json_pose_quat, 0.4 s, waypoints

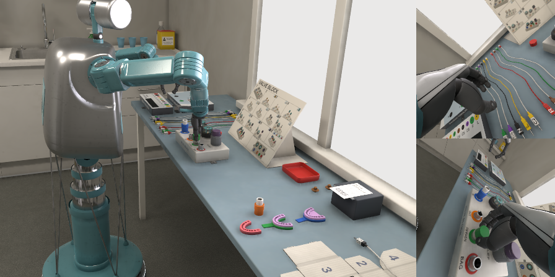R 440 -136 87, 0 0 -100, 42 91 0, 22, tips 15 28 124, 24 65 126, 7 65 125. L 452 308 164, 0 0 -100, -100 0 0, 34, tips 15 -22 124, 24 -72 125, 6 -71 125. Base. Camera -140 -1689 716, 35 86 -36, 93 -36 3
{"right": {"position": [0.440, -0.136, 0.087], "rotation": [0.000, 0.216, 0.976, -0.001], "gripper": 0.022, "thumb": [0.015, 0.028, 0.124], "index": [0.024, 0.065, 0.126], "middle": [0.007, 0.065, 0.125]}, "left": {"position": [0.452, 0.308, 0.164], "rotation": [0.001, 0.708, -0.706, 0.001], "gripper": 0.034, "thumb": [0.015, -0.022, 0.124], "index": [0.024, -0.072, 0.125], "middle": [0.006, -0.071, 0.125]}, "base": [0.000, 0.000, 0.000]}

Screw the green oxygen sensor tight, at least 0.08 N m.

{"right": {"position": [0.439, -0.136, 0.085], "rotation": [-0.003, 0.452, 0.892, -0.004], "gripper": 0.008, "thumb": [0.017, 0.047, 0.118], "index": [0.022, 0.054, 0.123], "middle": [0.006, 0.057, 0.122]}, "left": {"position": [0.453, 0.308, 0.165]}}
